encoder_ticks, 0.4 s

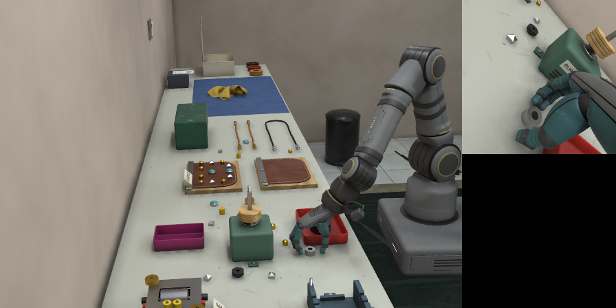R joints -22 9 18 130 -68 29 101, 400 200 15, 0 0 -100, 100 -5 0, 39, tips 13 13 105, 20 64 105, 5 65 105. Torso joints 458. Base. Camera 530 1331 691, 4 -93 -35, -100 -3 -4
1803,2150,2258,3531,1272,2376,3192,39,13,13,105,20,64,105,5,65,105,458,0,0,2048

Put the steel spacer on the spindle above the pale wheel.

1802,2149,2258,3531,1273,2376,3191,29,13,18,104,20,59,105,5,60,105,458,0,0,2048
